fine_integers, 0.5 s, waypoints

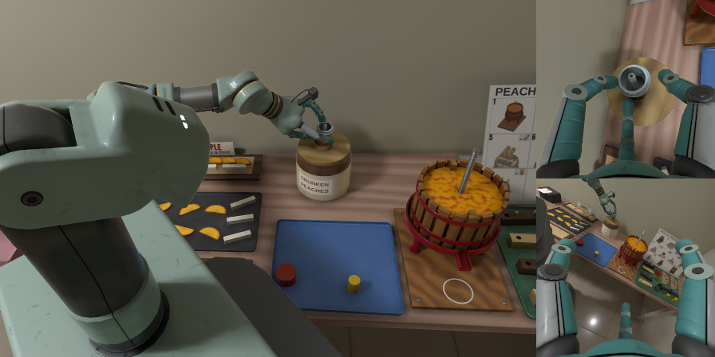R 342 -317 1214, 47 82 -33, 84 -52 -11, 142, tips 0 -82 147, 71 41 147, -71 41 147. L 600 398 967, 70 -18 -69, -19 -98 6, 53, tips 0 59 148, 27 -5 146, -17 -5 146. Base. Camera 38 -217 1606, 39 60 -70, 79 -60 -7
34221,-31663,121432,-19119,-9704,-12718,14210,0,-8182,14668,7069,4080,14674,-7069,4080,14675,60026,39782,96728,27637,-2330,11746,5284,0,5882,14779,2673,-537,14645,-1650,-475,14620,0,0,0

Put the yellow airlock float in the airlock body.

34106,-31747,121437,-19114,-9693,-12714,14210,0,-8180,14669,7068,4079,14675,-7068,4079,14675,57862,40268,101015,27621,-2371,11784,4057,0,5732,14729,1242,-238,14525,-1352,-676,14662,-4,0,-4
